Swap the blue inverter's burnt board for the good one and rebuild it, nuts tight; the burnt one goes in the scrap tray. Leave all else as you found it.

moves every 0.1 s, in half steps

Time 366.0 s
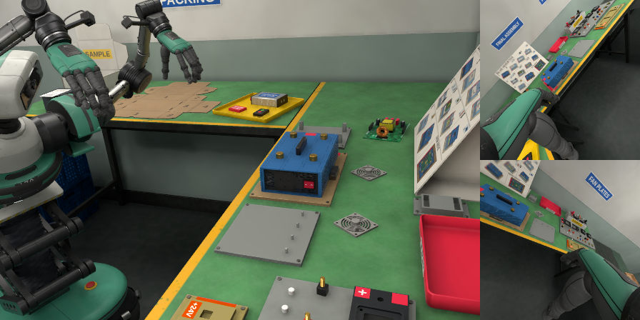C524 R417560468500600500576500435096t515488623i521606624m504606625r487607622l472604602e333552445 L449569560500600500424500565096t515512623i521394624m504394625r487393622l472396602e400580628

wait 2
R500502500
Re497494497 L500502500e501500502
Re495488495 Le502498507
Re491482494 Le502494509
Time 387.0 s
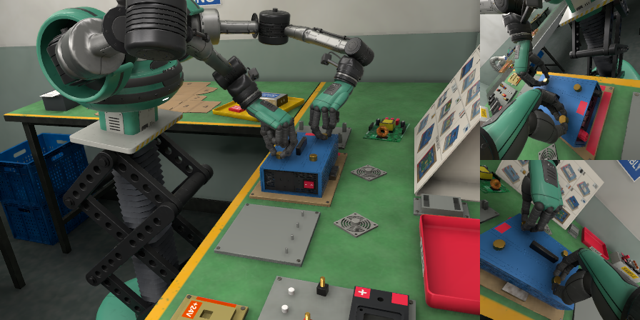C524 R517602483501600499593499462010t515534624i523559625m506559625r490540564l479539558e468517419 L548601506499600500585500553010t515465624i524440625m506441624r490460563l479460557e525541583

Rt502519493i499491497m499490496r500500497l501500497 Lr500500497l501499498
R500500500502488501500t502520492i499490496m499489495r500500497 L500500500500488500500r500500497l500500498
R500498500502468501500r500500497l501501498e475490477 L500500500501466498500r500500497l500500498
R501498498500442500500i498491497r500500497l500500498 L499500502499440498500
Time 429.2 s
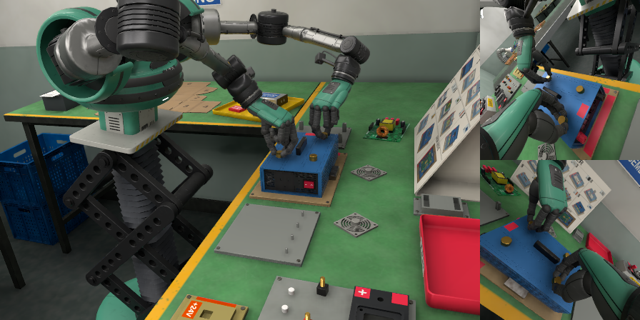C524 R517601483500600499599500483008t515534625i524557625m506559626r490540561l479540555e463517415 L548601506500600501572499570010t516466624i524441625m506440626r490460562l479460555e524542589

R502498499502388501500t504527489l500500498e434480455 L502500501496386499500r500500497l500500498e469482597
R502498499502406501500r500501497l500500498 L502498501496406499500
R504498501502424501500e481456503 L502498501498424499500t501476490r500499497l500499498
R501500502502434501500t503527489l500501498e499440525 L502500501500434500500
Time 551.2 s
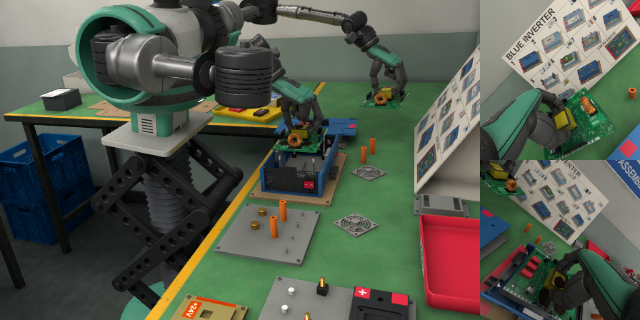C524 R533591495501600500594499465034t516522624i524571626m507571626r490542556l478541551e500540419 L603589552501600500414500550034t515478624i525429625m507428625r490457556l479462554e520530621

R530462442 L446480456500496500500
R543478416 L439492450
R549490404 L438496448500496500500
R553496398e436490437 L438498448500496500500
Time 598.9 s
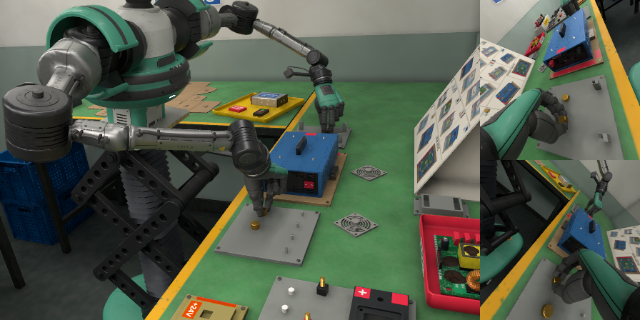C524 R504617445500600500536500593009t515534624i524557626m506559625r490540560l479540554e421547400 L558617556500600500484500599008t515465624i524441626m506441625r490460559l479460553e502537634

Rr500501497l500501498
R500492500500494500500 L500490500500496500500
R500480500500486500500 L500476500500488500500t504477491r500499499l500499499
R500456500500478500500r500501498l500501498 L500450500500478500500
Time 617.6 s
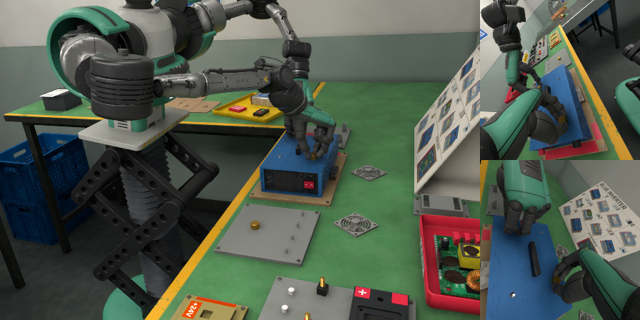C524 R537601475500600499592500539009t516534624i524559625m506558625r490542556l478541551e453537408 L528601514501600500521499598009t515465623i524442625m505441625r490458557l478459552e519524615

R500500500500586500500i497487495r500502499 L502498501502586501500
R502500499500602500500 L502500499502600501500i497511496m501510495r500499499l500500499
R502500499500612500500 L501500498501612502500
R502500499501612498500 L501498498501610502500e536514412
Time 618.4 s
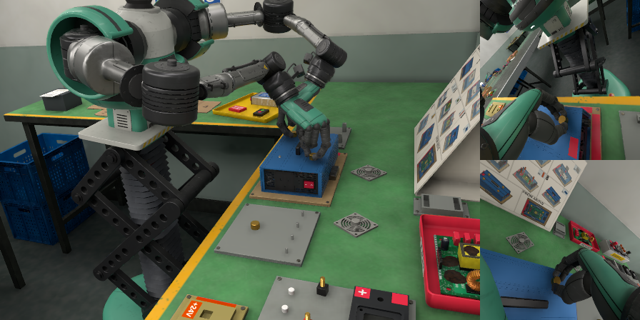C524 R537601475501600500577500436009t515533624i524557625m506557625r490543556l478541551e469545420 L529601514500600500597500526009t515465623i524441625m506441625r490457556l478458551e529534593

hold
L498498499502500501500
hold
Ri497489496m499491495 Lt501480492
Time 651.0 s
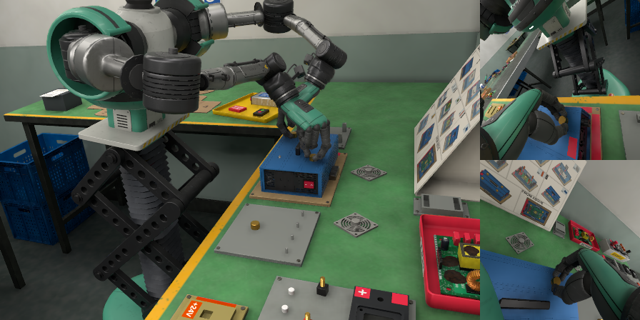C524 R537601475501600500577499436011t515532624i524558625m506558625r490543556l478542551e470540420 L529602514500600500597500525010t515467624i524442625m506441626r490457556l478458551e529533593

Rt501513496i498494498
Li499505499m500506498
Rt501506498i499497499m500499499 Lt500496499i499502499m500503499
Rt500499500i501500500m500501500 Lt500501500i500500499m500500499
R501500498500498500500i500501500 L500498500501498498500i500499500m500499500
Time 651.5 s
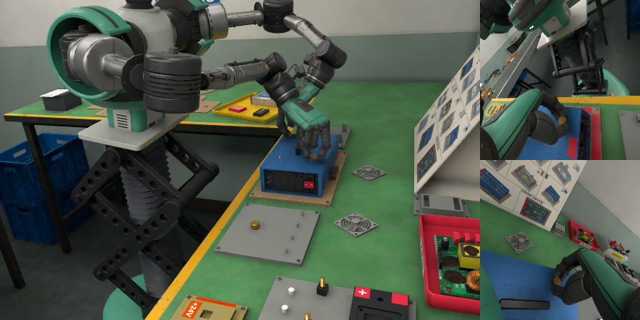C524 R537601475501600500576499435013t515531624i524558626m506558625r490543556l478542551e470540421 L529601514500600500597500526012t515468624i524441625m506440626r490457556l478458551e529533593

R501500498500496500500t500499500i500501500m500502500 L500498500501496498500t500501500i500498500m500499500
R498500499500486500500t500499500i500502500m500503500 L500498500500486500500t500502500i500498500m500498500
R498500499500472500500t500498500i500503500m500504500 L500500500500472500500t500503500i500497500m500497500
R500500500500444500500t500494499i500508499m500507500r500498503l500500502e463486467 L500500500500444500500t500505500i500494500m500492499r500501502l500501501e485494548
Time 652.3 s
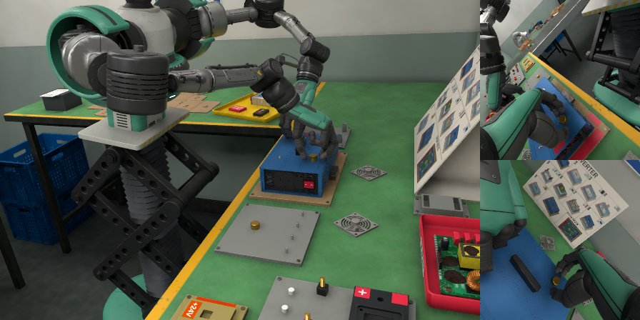C524 R537601475499600499600501507027t515525625i524567626m506567625r490540562l478540556e457536410 L529601514501600501551498586026t515474624i524433625m506431625r490460561l478460555e522530610

R500498500502408501500r500500502l501499503e480450488 L498500499498410499500m500501500l501501503
R502496499502420501500l500500502e494456498 L498500499498420499500i499500500
R505496497502424499500r500500502 L498498499498424499500r500500502e485492519
R502500499502424499500r500500502 L496500501498424499500r500499501l500499501
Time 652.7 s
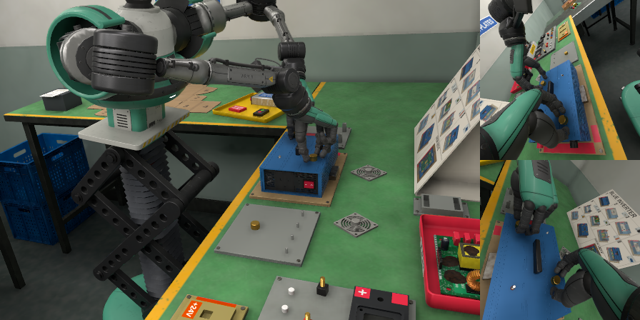C524 R537601475500600499579501562027t515526625i524567626m506567625r490540564l478539559e455529409 L528602514500600501495499600026t515474624i524433625m506432625r490461564l479461558e518526617

R502498501500424500500r500500502 L498500499498424499500r500499501
R499502502500420500500 L498502499498420499500r500499501l500500501
R501498502502410501500 L502500499499410498500e520512472
R500500500502400501500 L502498499499400498500
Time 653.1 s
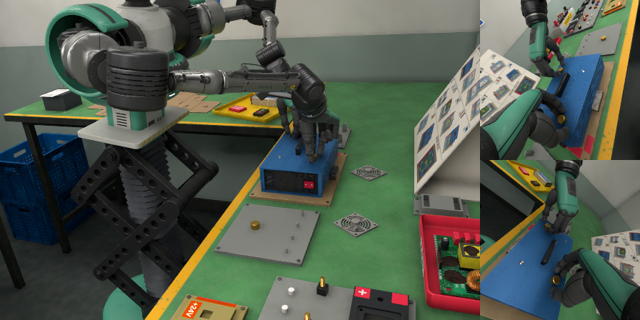C524 R537601475500600499534501594027t515526625i524567626m506567625r490540566l478539559e460537412 L528602514500600501443499582026t515474624i523433625m506432625r490460566l478461559e519529616

R500500500500390500500e572526557 L503498497499390498500
R502496501500386500500 L501498496500384500500i501499501
R499498502498382499500 L501500498501382498500e548516378
R498502501498382501500 L500502500501382498500
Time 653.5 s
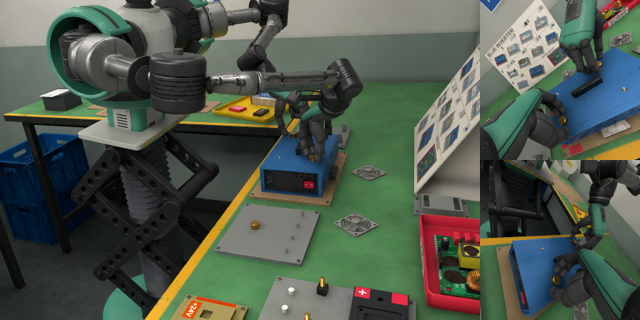C524 R537601475501600500459500591027t515526625i524567626m506567625r490540566l478539559e474541425 L528602514500600500402500518026t515474624i524432626m506432625r490460566l478461560e528532599

R500500500498382501500e570494600 L500500500501382498500e526514381
R500498500498386501500 L499500498502386501500i499500499e515482384
R500498500496404499500 L498498499502404501500e506460408
R498498499496428499500m501503501 L498498499502428501500e499462434
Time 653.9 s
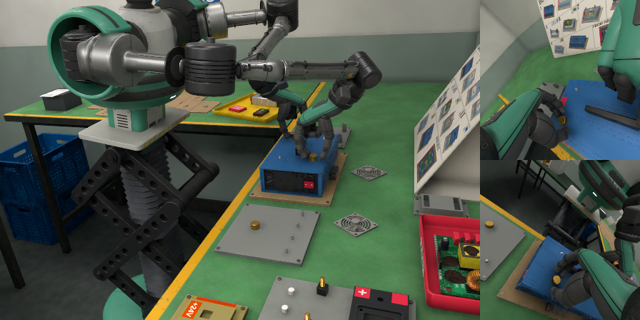C524 R537601475500600501407500538026t515526625i524567626m506566625r490540566l478539559e485540443 L528602513501600499416500446026t515474624i523432625m506432625r490460566l478461560e531531577

R498500499496460499500m501503501 L498498499502460501500
Rm500501500
hold
hold
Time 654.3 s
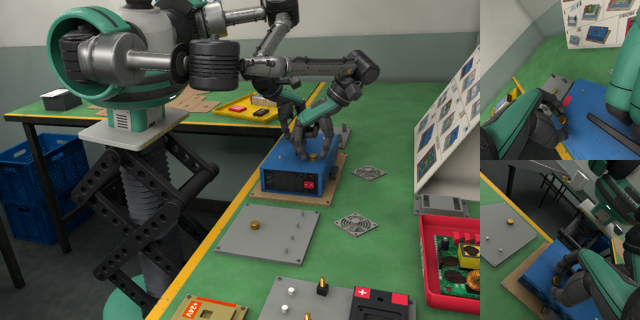C524 R537601475501600500402501521027t515526625i524567626m506568625r490540566l478539559e486539446 L528602513500600500427501432026t515474624i523432625m506432625r490460566l478461560e531528573

L500500500500500500500
Rt500506500i499494500m500495500 Lt500496500i500503500m500505500e499492498
L499500502
R501498498500502500500t500505500i500493500m500495500 L499500502500502500500i500504500m500505500e497480495
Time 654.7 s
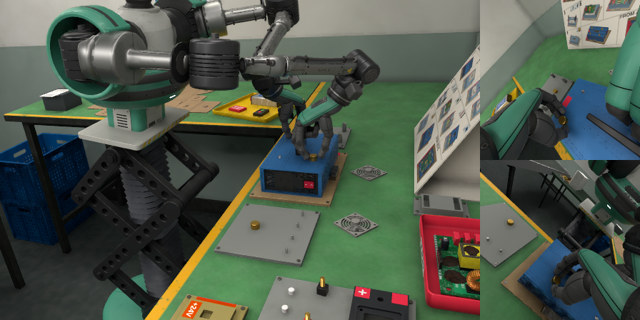C524 R537601475501600500402501521017t515531625i523562626m506564625r490540566l478539559e486539446 L528602514500600500427501432020t515471624i523435625m506437625r490460566l478461560e531527573

R500500500500504500500t500505500i500494500m500495500 L499500502500504500500t500497500i500504500m500505500e497478495
R500500500500514500500t500505500i500494500m500495500 L500498500500514500500m500505500e498478501
R500500500500528500500t500501500i500497499m500499500 L498500499500528500500t500497501i500504501m500505500
R500500500500554500500t500505498i499496498m500498499r500500499 L500500500500554500500t500497500i500504500m500501499
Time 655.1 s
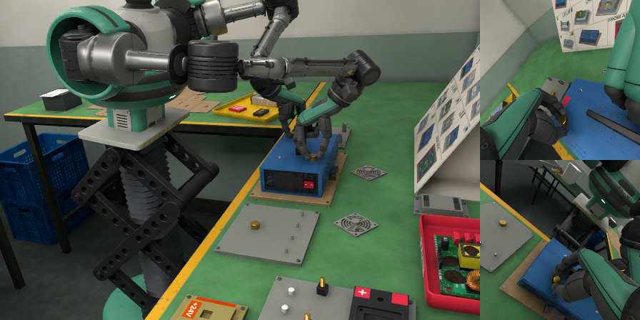C524 R537601475501600499406501534013t515532625i524559626m506562626r490540566l478539559e486540444 L528602514501600500418501442013t515468625i523438626m506441626r490460566l478461560e531523573

R500500500500584500500t501509497i499494498m500496498r500500497l500500498 L500500500500586500500t500496500i500503500m500500499
R501500498501608498500t502512496i498493498m500495497l501500497e449504412 L500500500502608501500t500497499i500502499m500504499
R501500498501616498500r500500497 L498500501502616501500t500493497i500503498m500506498r500500498l500499498
R500500500502618499500t501510497r500500497l501501498e427496403 L499500502502616501500t501489496i499506498m500508497r500500497l501500497
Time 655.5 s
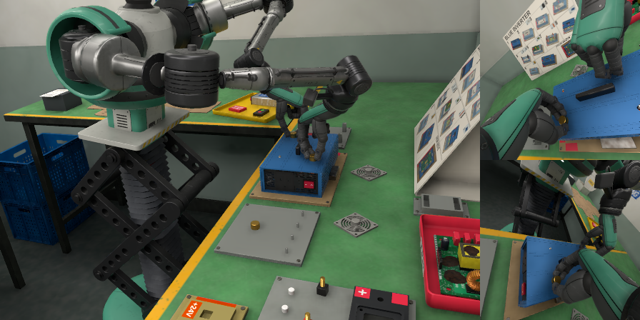C524 R537601475500600498453502588010t515534624i524559626m506561625r490540562l479539556e477541429 L528602514500600501401500512011t516467624i524439625m507441626r490460565l478461558e529519588

R500500500502618499500r500500497l501501498 L498500501499618502500m499507497r500500497l501499497
R501498498502616499500r500500497l500500498 L498498501499616502500t500490497r500500497l501499497e456528623
R502498499501610498500r500500497l500500498 L498500501499612502500r500500497
R502498501501600498500e442464455 L499500502500602500500r500500497l500500498
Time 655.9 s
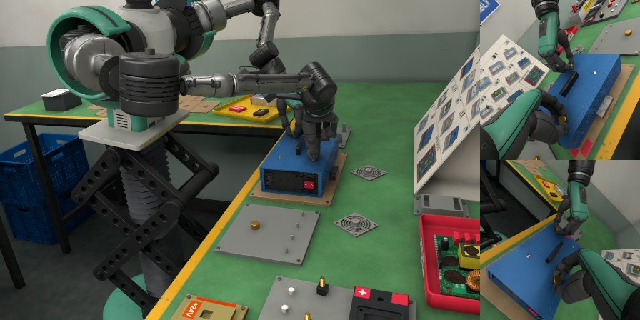C524 R537601475500600499529501596010t514534624i524559626m507560624r490540559l479540554e462539414 L528602514500600501439499579010t516466624i524439625m506442625r490460561l479460555e521522611

R502498499501584496500t503510497i499493497r500501498l500501498e460452472 L499500502500584500500r500500497l500500498
R503500497501570498500 L500500500499568502500
R505498497501562498500e485448494 L500500500501560502500r500499497l500499498
R505500497501562498500t506510497r500501499l500501499 L502500501501558502500e502494494
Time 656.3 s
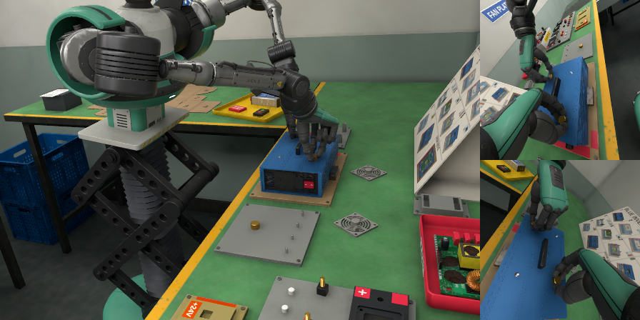C524 R537601475500600500570500571010t512534624i525557625m507561624r490541557l478541552e456529410 L528602514501600501482499598010t516466624i524440625m505442625r490459558l479459552e518516614

R503498497499562498500e498472501 L502500501502560501500e507530506
R503500497498562499500e495506496 L502500501501560502500t499491498r499499499l500499499e508558510
R505498497498562499500t508510497r499501499l500500499e497532495 L499500502501562502500e508560502
R503500497498576499500e504556499 L499500502502576501500e516560486
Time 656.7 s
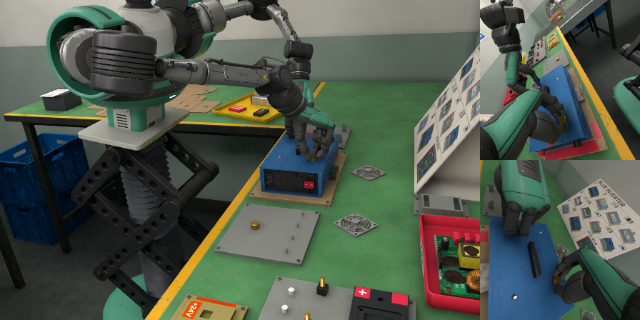C524 R537601475500600500593500536010t513534624i525557625m507560624r490542556l478542551e455529409 L528602514500600501524499597010t516466624i524440625m505442625r490458556l478458551e520525614

R503500497498598499500 L499500502502598501500t497491497i499506498m501505498r500498499
R503500497498614499500 L500500500501612502500
R505498497499618498500 L500500500501618502500e541520412
R503498497499606498500 L500500500501604502500
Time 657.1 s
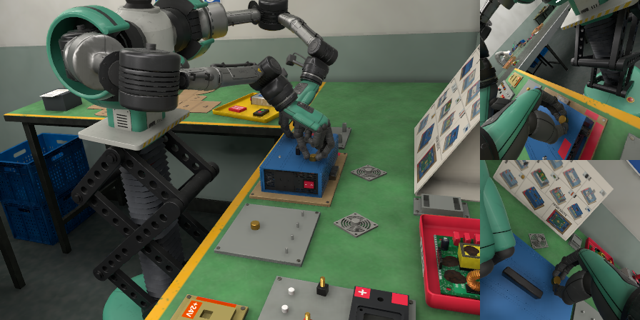C524 R537601475500600500593500463011t512533624i525557625m507560624r490542556l478542551e462537414 L529602513500600500584500554010t516466624i524440625m506442626r490457556l478458551e526532603

R502498499498584499500t509512497m499496499r500501500 L500500500502582501500
R501498498498552499500 L499500502500552500500
R501498498498524501500m500499500
hold
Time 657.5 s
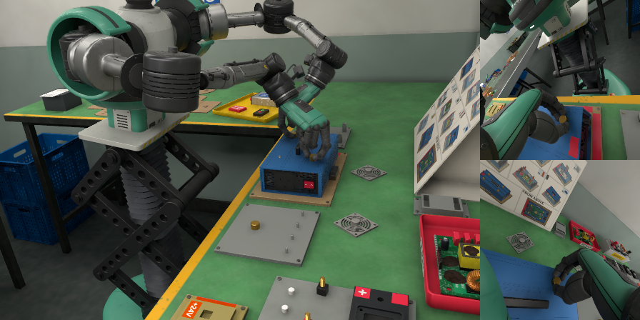C524 R537601475501600500577499436010t512533624i525557625m506559624r490543556l478542551e470540420 L529602513500600499597500526010t518466624i524439625m506443625r490457556l478458551e529534593

Lt494491497m500504498
L499500504502500499500
Rt506509498i498496499 Lt495494498i499504499m500503499
Rt502503500i499499500m500499500 L499498504t499498500i500501500m500501500
Rt500499500i500501500m500501500 Lt500501500i500499500m500499500
R501500498500498500500t501499500i500502500m500502500 Lt500501500i500499500m500498500
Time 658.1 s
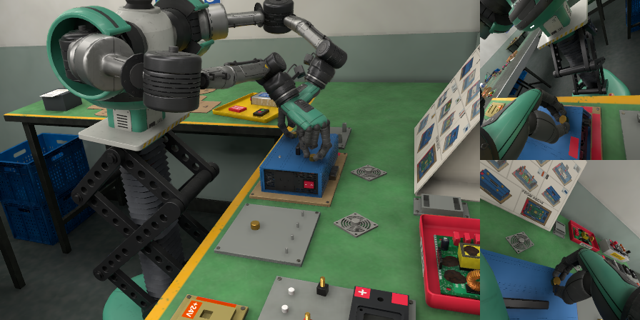C524 R537601475501600500577499436012t511532625i524557625m506559624r490543556l478542551e470539421 L529601513500600500597500526011t519467625i524438626m506443626r490457556l478458551e529534593

R501500498500494500500t501499500i500503500m500503500 L499500504501494498500t499502500i500498500m500497500
R500500500499480502500t502499500i500503500m500503500e489488489 L499500504501478498500t499503500i500498500m501497500e495492517
R500500500499460502500t502495499i500508500m500506500r500499502l500499501 L499500504500458500500t499506500i500494500m501490500r500501502l500501501
R499500502499428502500t503495499r500497503l500499504 L499500504500428500500t498505500i500495500m501488500r500502504l500502503
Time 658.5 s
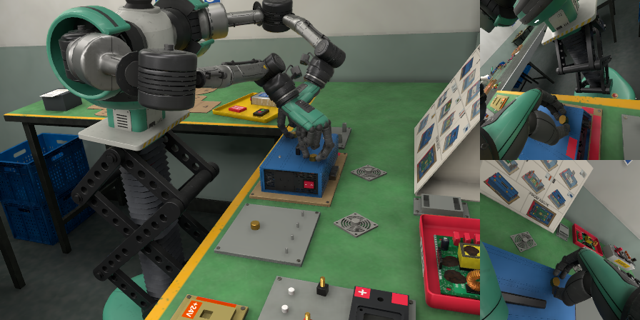C524 R537601475500600500585500447020t512528624i525562625m506564624r490543557l478541551e468538418 L529601513500600500592500539019t518471624i523435626m506439625r490457556l478458551e528533596

R498500501500402500500t503496500m500504501r500497504l500499503e437486450 L499500502501402498500t498503500m500490500r500504505l501502506e470488581
R498500499500390500500t502499500i499502500r500499506l501499505 L500498500499390498500t498501500m500498500r500501506l500500504
R498500499502390501500t501501500l501500503e447478465 L500500500499390498500m500502500r500500504l500500503e462472572
R501500498502404501500r500499503l500500503e466472480 L500500500498404499500r500499503l500500502e471464552
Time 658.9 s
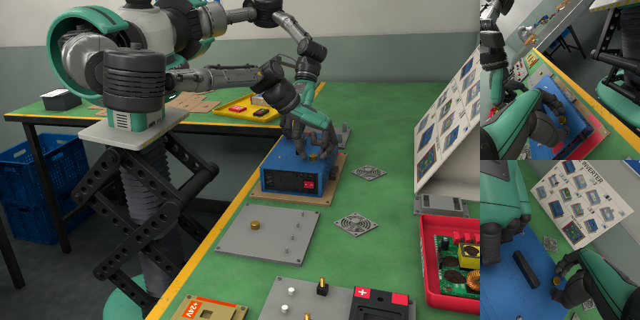C524 R537602475499600499599501515027t515525624i524567625m506568625r490540563l478540556e457535410 L529602514500600501545499589027t516474624i524433625m506431625r490459563l478460557e522530612

R502498499502416499500r500500502l500500502 L500500500498416499500t499500500r500500502
R502498499502424501500r500500502 L498500499498424499500r500500502
R502498499502426501500 L496500499498426499500l501500501e485504525
R502498501500426500500l501500501 L496500499498428499500e488536522
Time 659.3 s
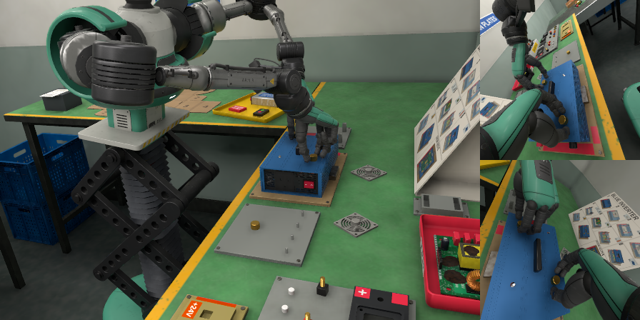C524 R537601475500600499577500564027t515526624i524567625m506568625r490540565l478540558e455533409 L528602514500600501491499600026t515474624i523432626m506432625r490459565l478460558e518525617

R499500502500426500500r500500501e514544510 L499502502501426498500e496552515
R499496502501430498500l501499501e517556513 L504500501501430498500l500501501
R498506501502438501500 L502502501501436498500
R502498499502458501500 L502500499501458498500
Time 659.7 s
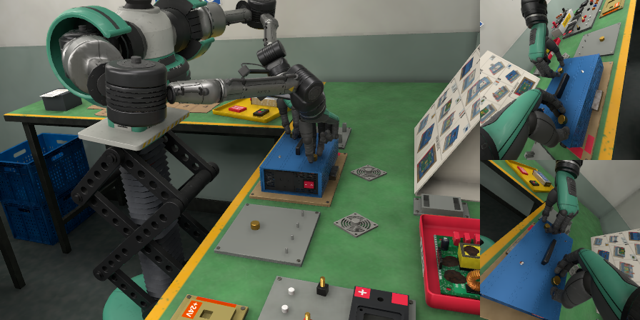C524 R537601475501600500539500592027t515526624i524567625m506568625r490540566l479539559e458541411 L528602514500600501447500585026t515474624i524432626m506432625r490459566l479461560e518533618

hold
L500500500500496500500
hold
R498500501
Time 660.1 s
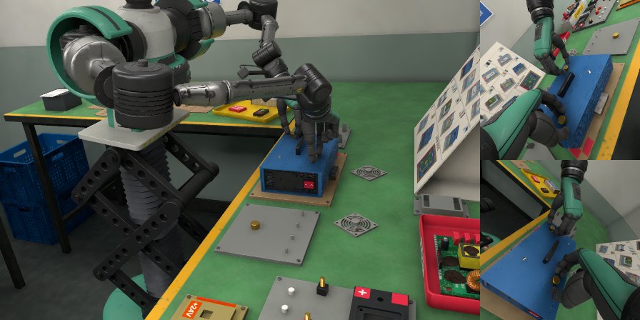C524 R537601475500600500531500595027t515526624i524567625m506568625r490540566l479539560e460542412 L528602514500600500440500580026t515474624i523432626m506432625r490459566l478461560e519533617

hold
hold
Rt500503500i500496500m500495500 Lt500495500i500505500m500504500
R498500499498502499500t500504500 Lm500505500
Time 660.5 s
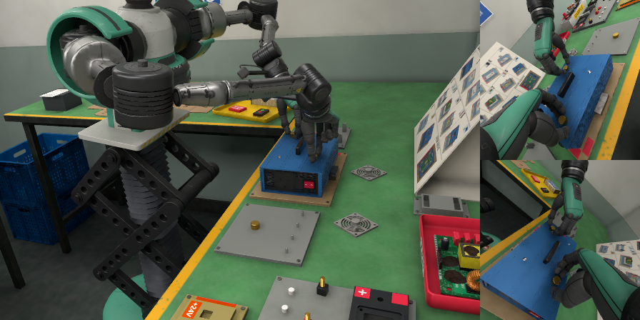C524 R537601475500600500531500595023t515527624i524565625m506565625r490540566l479539560e459542412 L528602514500600500440500580022t515471624i524435626m506435625r490459566l478461560e519533617

Ri500496500m500495500 L502500501500504500500t500495500i500506500m500505500
R498500499500506500500t500503500i500496500m500495500 L500500500500508500500t500496500i500506500m500505500
R501500498500520500500t500503500i500496500m500495500 L500500500500520500500t500496500i500506500m500505500
R501500498500536500500i500496500m500497499 L500500500500536500500t500495500i500502500m500505500
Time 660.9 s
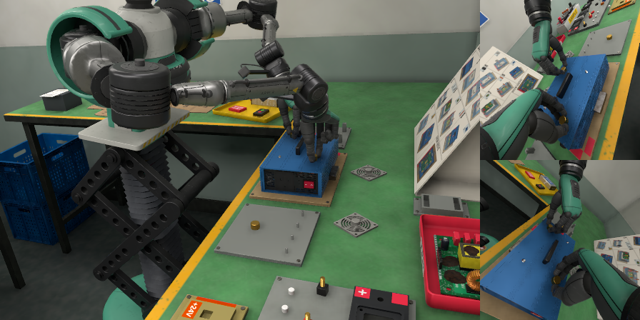C524 R537601475500600499540500592014t515531624i524561625m506560626r490540566l479539560e458542411 L528602514500600500448500585012t515468625i524440626m507440626r490459566l478461560e518533618

R501498498500556500500t500503500i500501500m500500499 L499500502502556501500t500495499i500504499m500502499
R499498498501570498500t500503501i500501500 L499502502502570501500t501486495i499508497m499505497r500500498l501500498e496476505
R498498499501574498500t500503499i499497499m500497499 L500500500501574502500t501478491i498513495m499509495r500500497
R500498500501568498500t501512496i498491497m499492497r500500498l500500498 L500500500499568502500t500476489i497515494m499511494l501500497
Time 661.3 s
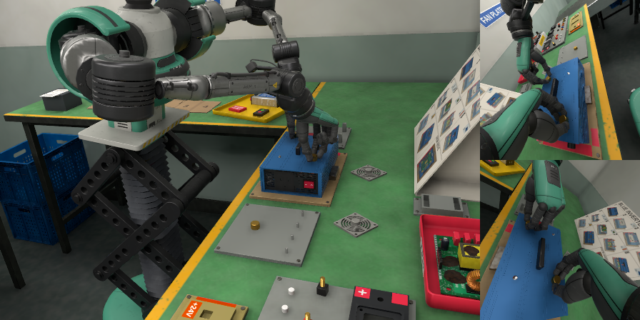C524 R537601475501600500576500565012t514533624i524561625m506560625r490540566l479539559e454538408 L529602514500600501491499600009t519465624i524440626m505442625r490459563l479461558e517530618

R502500501500552500500t503520492i498486496m499488495r500500497e500482500 L500500500500552500500t498477490m500510495r500500497
R500498500500528500500t504516494i498490497m499491496r500500497l501500497 L498500499500528500500t496477490r500500497l501500497
Rt505515495i498492498r500500497 L498500499500510500500t494478491r500500497
R500498500500502500500t506516494i498492497m500493497r500500497l501501497
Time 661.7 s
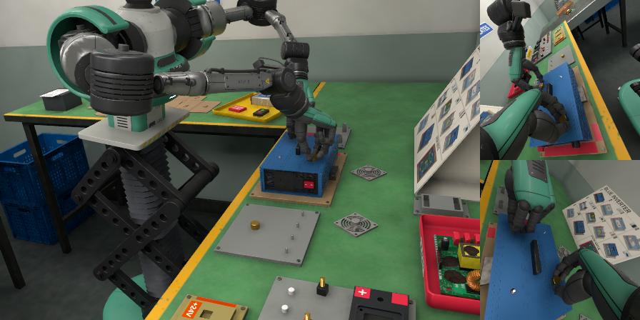C524 R537601475500600500586500550009t512534623i524559625m505557624r490540562l479539556e453535408 L529602514500600500509500600009t521465624i524439626m505443624r490460560l480461555e518530617

Rt506518493i498490496m500492497r500500497 Lt493477490m500507496r500499497l500500498
Rt506521492i498489496m500491496r500500497l500500498
Rt507522491i498488495r500501497l500500498
Rm500491495l500500498 Lt493477490m500507497r499499498l500499499
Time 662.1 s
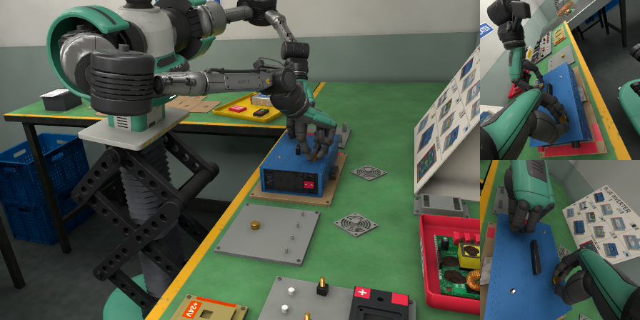C524 R537601475500600500587500550008t512535623i525559625m506557624r490540558l479540553e453535408 L529602514500600500509500600009t518466624i524439626m505443624r490459557l479461553e518530617

Rr500501498l500501498
R500496500
Lr500499499l500499499
Rt508521492r500501499l500501499
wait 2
R499496502500520500500r499501499 L498500499500520500500
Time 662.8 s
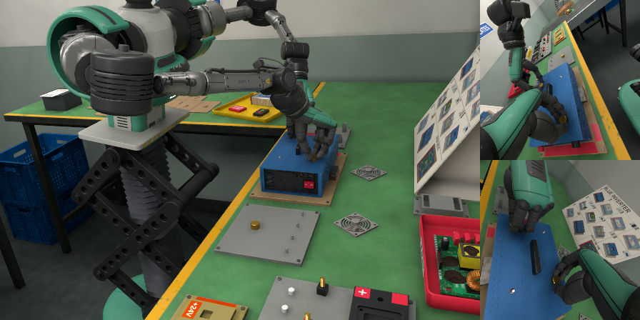C524 R537601475500600500587500549008t513535623i525559625m506557624r490541557l478542551e453535408 L529602514500600500509500600009t517465624i524439626m505443624r490457556l478459551e518530617

R498496501500540500500 L498500499500540500500
R499496502501558498500 L498500499502558501500t494477490l500499500
R499496502501564498500 L500500500502566501500
R500496500500562500500t511522492i496488496m499490496r500501500 L498500499502564501500
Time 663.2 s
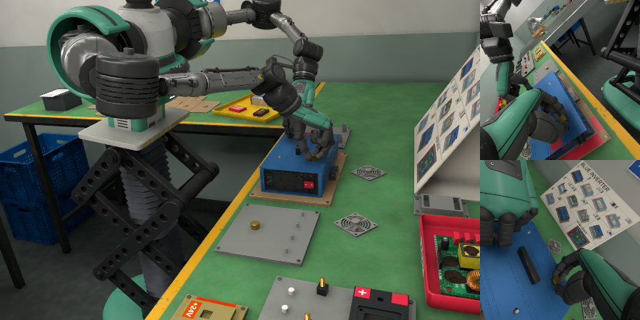C524 R537601475501600500599499513008t510535623i525558625m506558624r490542556l478542551e455537409 L529601514500600500547500588007t519465624i524440626m505445624r490457556l478458551e521532613

R500496500500554500500e527502516 L498500501500554500500t491478490i498516494m501505497
R501496498498534499500t513522491m499489495 L498500501500534500500
hold
hold
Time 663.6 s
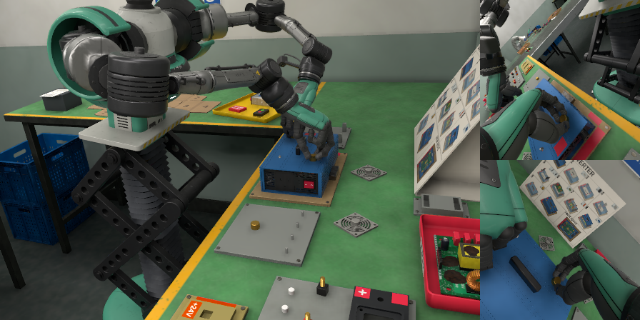C524 R537601476501600500600499494007t509535623i524557625m506558625r490543556l478542551e458537411 L529601513500600499563501578007t520464623i525440626m505445624r490457556l478458551e524534609

Rt515522491i497490496m500488494 Lt488478491m501504498
hold
Rt508511497i498495498m500494497 L495498503502506499500
Rt499500500i500499500m499500500 L495500503502516499500e506494487
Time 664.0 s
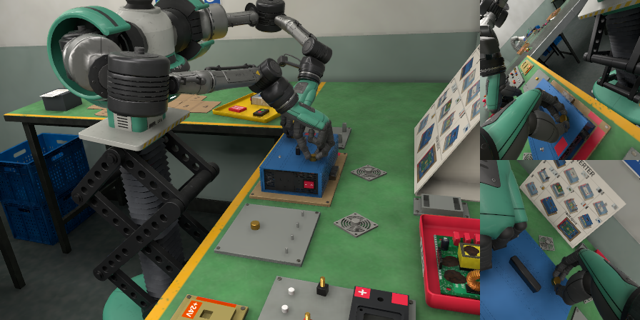C524 R537601475501600500600499494009t509534623i524557625m507559625r490543556l478542551e458537411 L529601513501600500564500577007t519464624i525440626m506445624r490457556l478458551e524534608

Rt500499500i500501500m499501500 L495500503502524501500
Rt501499500i500502500m499501500 L495500503502530501500
Rt502499500i500503500m500502500 L495500503502532501500
Rt501498500i500502500m500503500 L495500503502530501500
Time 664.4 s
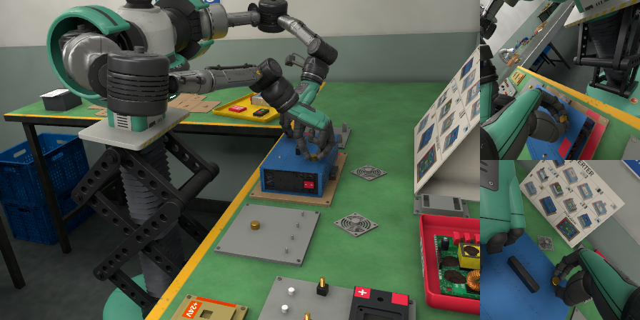C524 R537601475501600500600499493014t509532623i525560625m506561625r490543556l478542551e458537411 L529601513500600499577500563007t521464624i525440626m506446624r490457556l478458551e525535604

Rt503492500i500510500m500509500r500499502l500499503 L495500503502522501500
Rt504491501i499509500r500498506 L497500503502512499500t487478490m501501499
Rt504494501i499507500m500506500r500499505l501498506
Rt503498501
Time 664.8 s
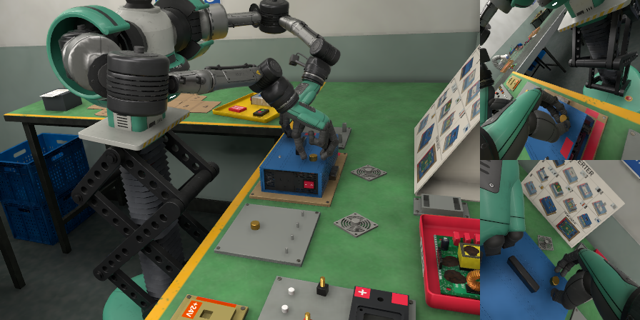C524 R537601475501600500600499493031t513524624i524569625m506569625r490541561l479540556e458537411 L529601513500600500581500558006t522464624i525439626m506446624r490457556l478458551e526535602

Rr500500502l500500503
Rr500500502l500500502
Rt501500500r500500502l500500502
R498500501r500500502
R497500503
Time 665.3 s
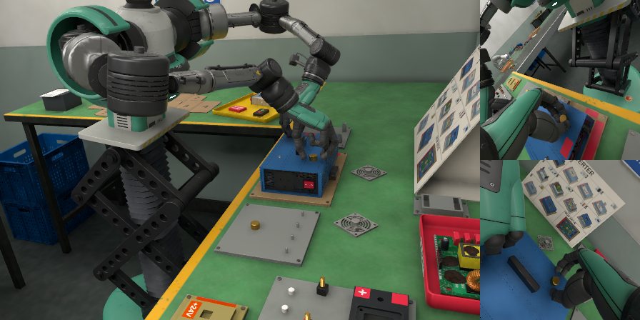C524 R537601475501600500600499493031t515524625i524570625m506570625r490541564l478539559e458537411 L529601513500600500581500558006t522464624i525439626m506446624r490457556l478458551e526535602

Rr500499501
Rr500499501
hold
Rr500500501
Lt494484494i497512496
R498488499500492500500 Lt496494498i499504499
R498476499500482500500 L496498505t499501500i500499500m500499500
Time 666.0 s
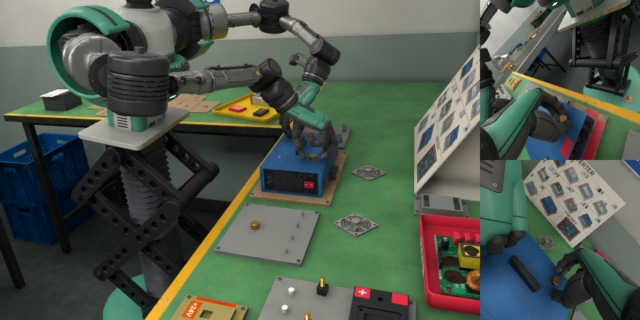C524 R537601475500600500600500495031t515524625i524570625m506570625r490540566l478539559e458537411 L529601513500600500581500558007t523464624i524439626m506446624r490457556l478458551e526535602

R491464494500470500500 L496488505502492501500t498502500m500498500
R482462483500464500500 L496476507500482500500t498502500i500498500m500497500
R466470464500460500500 L505464514500470500500t498502500i500498500m500497500e484478537
R452482448500460500500 L515462527501464498500t498505500i500495499m500492500r500501501l500501501
